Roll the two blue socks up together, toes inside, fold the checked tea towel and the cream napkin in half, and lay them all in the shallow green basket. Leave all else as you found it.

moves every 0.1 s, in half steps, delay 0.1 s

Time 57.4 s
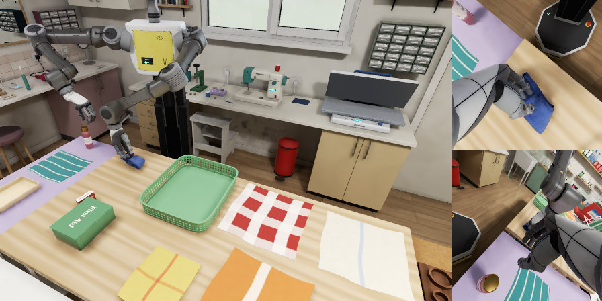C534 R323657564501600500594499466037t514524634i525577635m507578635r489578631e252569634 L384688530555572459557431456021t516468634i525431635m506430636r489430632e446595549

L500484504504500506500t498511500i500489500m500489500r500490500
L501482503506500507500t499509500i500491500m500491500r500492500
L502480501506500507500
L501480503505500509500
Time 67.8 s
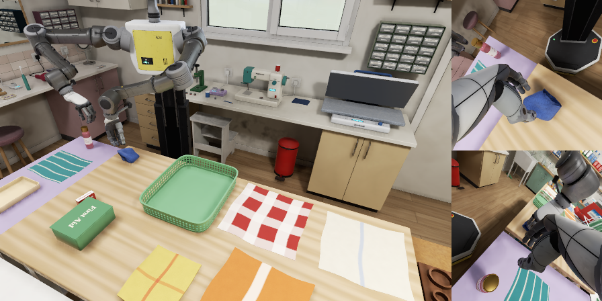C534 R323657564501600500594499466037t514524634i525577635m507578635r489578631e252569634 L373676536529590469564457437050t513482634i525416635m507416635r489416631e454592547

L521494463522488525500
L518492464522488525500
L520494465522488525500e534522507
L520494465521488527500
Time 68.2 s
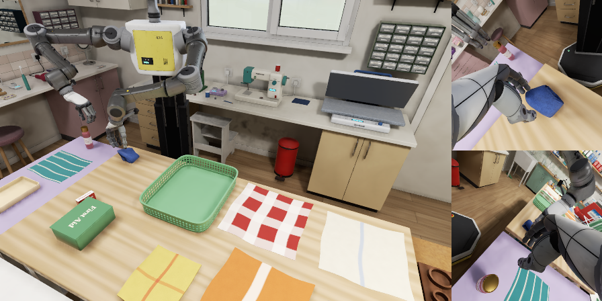C534 R323657564501600500594499466037t514524634i525577635m507578635r489578631e252569634 L376675528511599488577484438050t513482634i525416635m507416635r489416631e467598548

L519494467522488525500
L518496469521488522500
L513496475515490520500
L512496483511494514500
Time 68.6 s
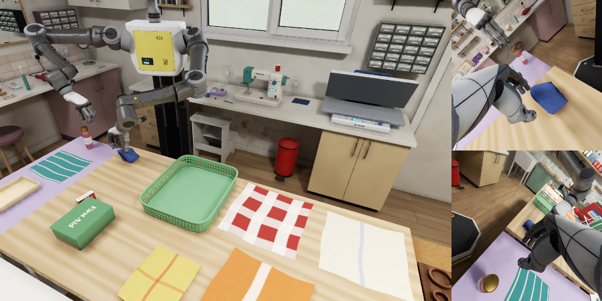C534 R324657564501600500594499466037t514524634i525577635m507578635r489578631e252569634 L379674522495600503583506444050t513482634i525416635m507416635r489416631e471603550

L508498493506496507500
hold
hold
hold
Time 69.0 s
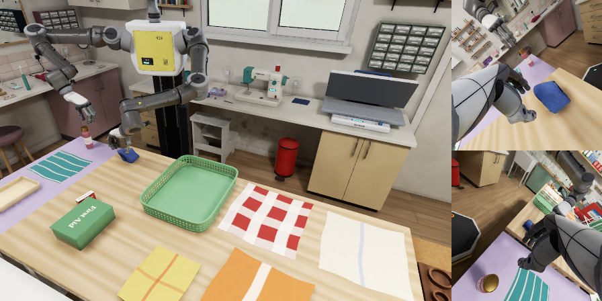C534 R323657564501600500594499466037t514524634i525577635m507578635r489578631e252569634 L380674519488599508584514447050t513482634i525416635m507416635r489416631e472606551

R527498475500504500500t500499500i500501500m500501500r500501500 L518492504498502499500t500502500i500498500m500499500r500498500
R552498444500506500500t499496500i500505500m500504500r500505500 L533488504499502497500t499505499i500495500m500495500r500495500
R566500427499508502500t499492500i500508500m500508500r500508500 L545486503499502497500i500494500m500494500r500494500
R571500420499508502500t498490500i500510500m500510500r500510500e529558417 L549484504499504497500t499504500m500496500r500496500e534482498
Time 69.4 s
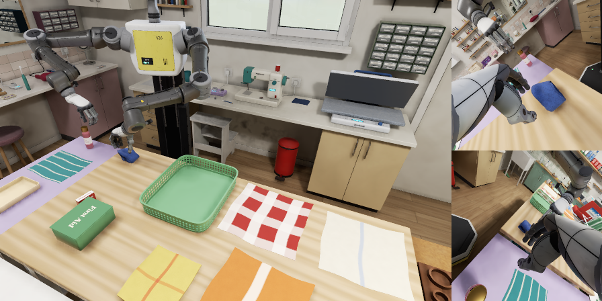C534 R330657556501600500593499463042t514522634i525580635m507580635r489581631e253575628 L384673520489599507583513446056t513485634i525413635m507413635r489412631e475605551

R574498419498508499500t499492500i500508500m500508500r500508500e535552413 L550482505499504497500
R572498418498510499500 L548480506499502497500
R571498420498510499500 L547480508499502497500
R574498419496510498500 L547482508499504497500
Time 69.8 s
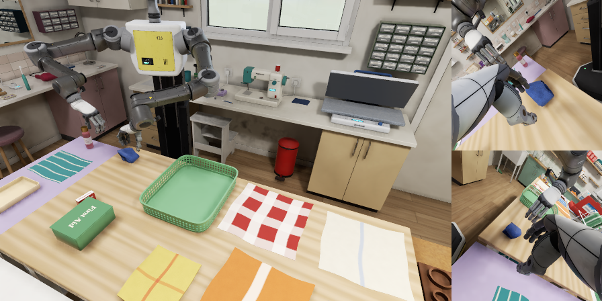C534 R345658538501600501590500457060t512513634i525589635m507589635r489590631e260586610 L395669520491599505582510444061t512488634i525410635m507411635r489410631e485601551

R574498419496510500500 L548482506499504497500
R573498417497510501500 L549482504499502497500
R572498418498508499500 L550482505499502497500
R574500419498508499500 L550482507497502497500
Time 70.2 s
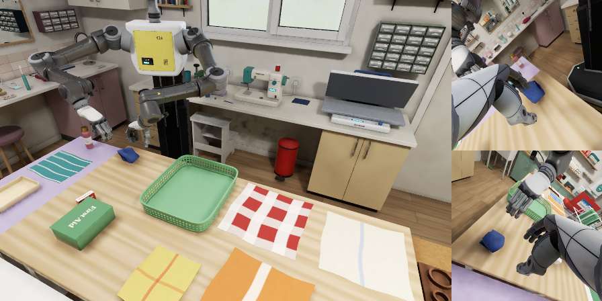C534 R363658517501600500587499451061t512513634i525590635m507589635r489590631e277597589 L406665521493600504581508442061t512488634i525410635m507411635r489410631e496598554

R574500419496510500500 L548482506497504497500e527478503
R571498420496510500500 L546482505500504496500
R571498420497510501500 L546482505
R571498420498510499500 L548484506499502497500
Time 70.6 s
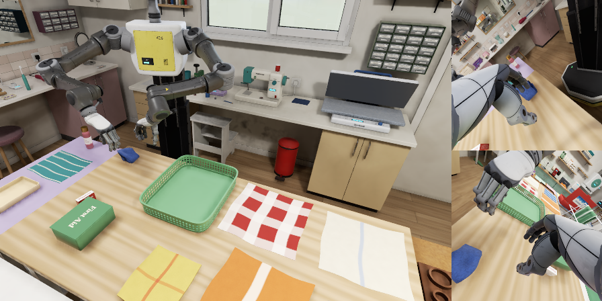C534 R376658501501600500584499445061t512513634i525590635m507589635r489590631e290600578 L415662522496600503580505441061t512488634i525410635m507411635r489410631e502594555

R568498423496508498500 L545484507499504497500
R560498431496508500500 L539484507499502497500
R549498445496508500500 L531486505499502497500
R536498459 L523490504499502497500
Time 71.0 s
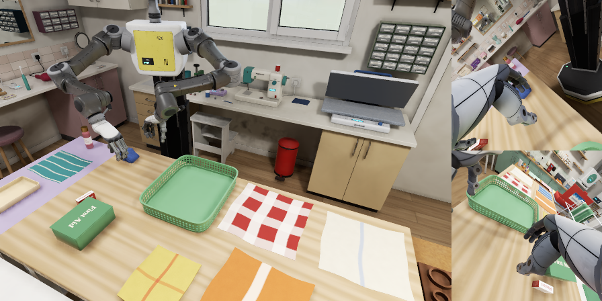C534 R391658485502600500580499440061t512513634i525590635m507589635r489590631e309601566 L425659523497600502579503439061t512488634i525410635m507411635r489410631e509591558

R516498479 L509494504
L501496503
R497498503
hold
